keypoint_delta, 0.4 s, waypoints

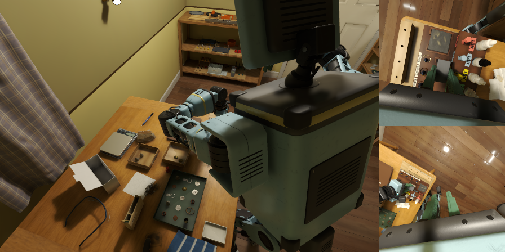R 398 509 890, 0 100 0, 89 0 45, 23. L 205 785 765, 30 95 -10, -29 0 -96, 27. Base. Camera 843, 0 72 69, 100 0 0

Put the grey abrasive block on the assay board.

R500501500 L504507502500500505498500495 B500500500
